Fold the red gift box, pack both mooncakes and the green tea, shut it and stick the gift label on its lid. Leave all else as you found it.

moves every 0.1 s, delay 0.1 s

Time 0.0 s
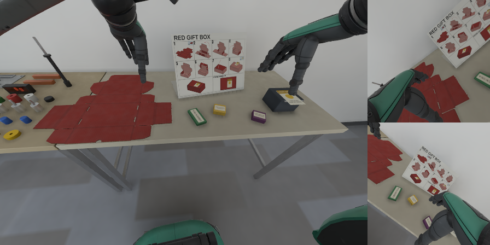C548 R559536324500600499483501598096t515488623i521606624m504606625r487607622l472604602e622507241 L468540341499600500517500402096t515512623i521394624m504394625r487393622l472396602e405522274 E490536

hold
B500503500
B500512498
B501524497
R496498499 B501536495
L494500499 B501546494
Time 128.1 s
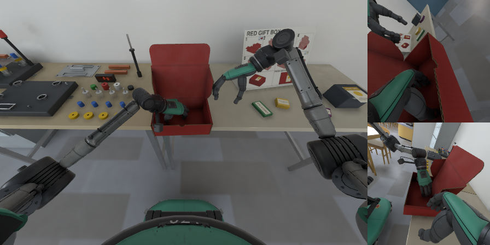C553 R541580340487594469408500538060t515509624i521585625m504584625r487585621l473587609e591568277 L488612341493597524406501467066t513495625i519416625m504411625r488410622l473409608e409581266 E500545

R507498504489514505500
R505498503490514506500
R504498503491514506500
R503499504491513507500
R502498505492513508500
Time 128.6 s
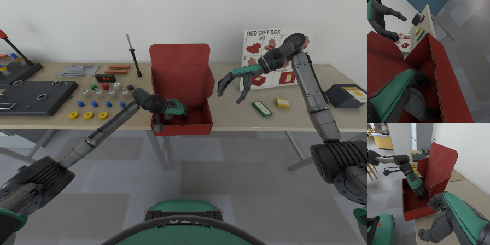C553 R543578341468585459420499560060t515509624i521585625m504584625r487585621l473587609e592569274 L488612341493597524406501467066t513495625i519416625m504411625r488410622l473409608e409581266 E500545

R501499506492513508500
R501498508492514508500
R501499509492515508500
R501499509493515509500
R500499510493515509500
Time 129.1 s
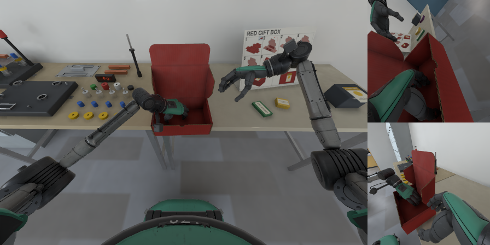C553 R542576345445573459439498579060t515509624i521585625m504584625r487585621l473587609e593573270 L488612341493597524406501467066t513495625i519416625m504411625r488410622l473409608e409581266 E500545

R500500511493515509500
R499500511494515509500
R499501511494516509500
R499501512495516509500
R498501512496516509500
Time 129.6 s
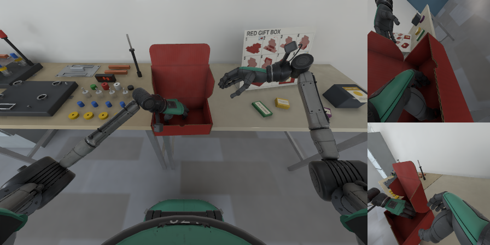C553 R541575350424558471463499593060t515509624i521585625m504584625r487585621l473587609e592578265 L488612341493597524406501467066t513495625i519416625m504411625r488410622l473409608e409581266 E500545

R497502512496516509500
R497502508497511506500
hold
R500501503
R500501502500500500500
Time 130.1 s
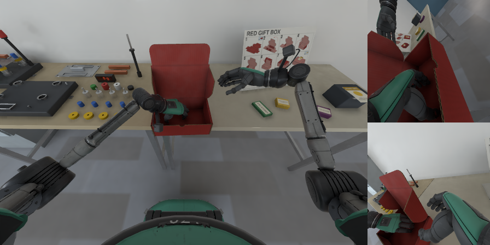C553 R540575354416550481479500598060t515509624i521585625m504584625r487585621l473587609e591582261 L488612341493597524406501467066t513495625i519416625m504411625r488410622l473409608e409581266 E500545

hold
R493503502500503500500
R484506504500506500500
R477506505500506500500
R476503506500504501500
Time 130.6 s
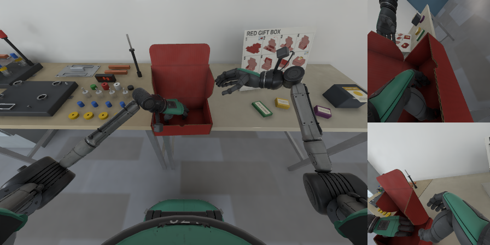C553 R534576355415550487484500599060t515509624i521585625m504584625r487585621l473587609e589584260 L488612341493597524406501467066t513495625i519416625m504411625r488410622l473409608e409581266 E500545

R476500507499503500500
R477497508
R484497506500501500500
hold
hold
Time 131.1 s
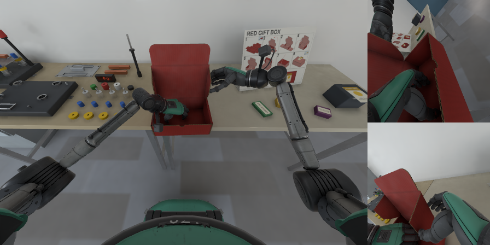C553 R525575357414550489487500599060t515509624i521585625m504584625r487585621l473587609e585584262 L488612341493597524406501467066t513495625i519416625m504411625r488410622l473409608e410581266 E500545

hold
hold
hold
R501502503
R501503504
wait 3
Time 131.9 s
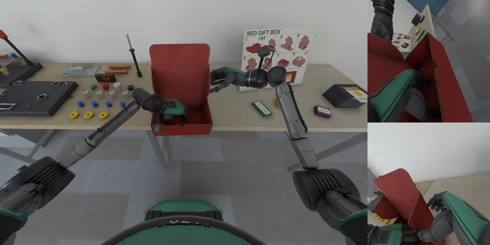C553 R525576357414550489487500599061t515508624i521585625m504584625r487585621l473587609e585584263 L488612341493597524406501467066t513495625i519416625m504411625r488410622l473409608e409581266 E500545

R495501505i500495500m500496500r500495500l500495500
R490501509m500495500
R488501510500501500500i500494500m500495500r500495500l500495500
R488501509500502500500t500501500i500495500m500495500r500495500l499495500
R489500507500502500500i500495500m500495500r500495500l499495500
R491500506500503500500i500495500m500495500r500495500l500495500
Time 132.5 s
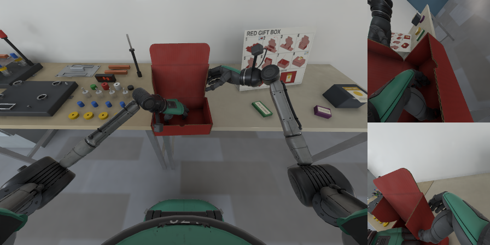C553 R520576361414550490489500599055t515508624i521577625m504577625r487578621l473579609e582584266 L488612341493597524406501467066t513495625i519416625m504411625r488410622l473409608e409581266 E500545

R492501506500503500500i500496500m500495500r500495500l500495500
R493501505500503500500i500496500m500495500r500495500l500495500
R494501504i500496500m500495500r500495500l500495500
R496501503499502500500i500496500m500495500r500495500l500495500
R497501502499503500500i500496500m500495500r500495500l500495500
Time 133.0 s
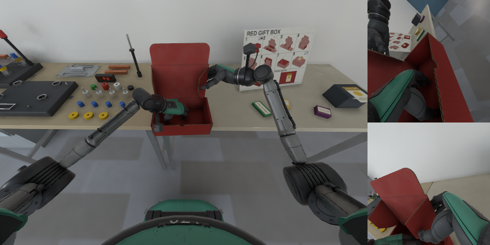C553 R517576362414550494493500600047t514508624i521570625m504569625r487570621l473571609e580585266 L488612341493597524406501467066t513495625i519416625m504411625r488410622l473409608e409581266 E500545

R497501502500503500500i500496500m500495500r500495500l500495500
R498501501i500496500m500495500r500495500l500495500
Ri500496500m500495500r500495500l500495500
Ri500496500m500495500r500495500l500495500
R500501502i500496500m500495500r500495500l500495500
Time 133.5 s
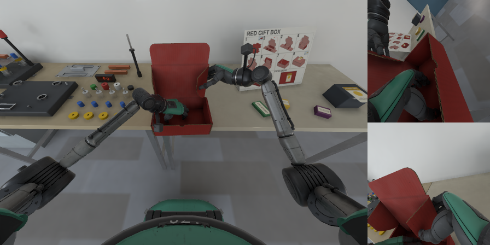C553 R516575363413550496496500600039t514508624i521564625m504561625r487562622l473563609e580585266 L488612341493597524406501467066t513495625i519416625m504411625r488410622l473409608e409581266 E500545

Ri500496500m500495500r500495500l500495500
R500501501i500496500m500499500r500495500l500495500
Ri500496500r500495500l500495500
Ri500496500r500497500l500495500
Ri500495500r500500499
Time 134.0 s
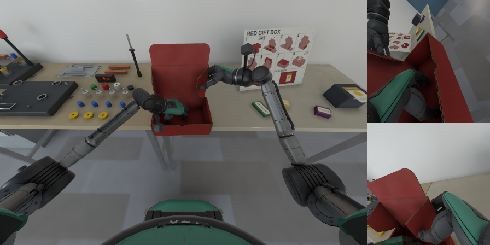C553 R516575362413550496496500600036t514507624i521558625m504558626r487555622l472555609e580585266 L488612341493597524406501467066t513495625i519416625m504411625r488410622l473409608e409581266 E500545

Rt501512500i500499499m500498499r500498499l500499500
Rt502520499i500496498m500496499l500501500
Rt502526497i499492497m501495498
Ri499490496m501495498r501496498
Rt501517497i499486496m500491498r501495498l500499500
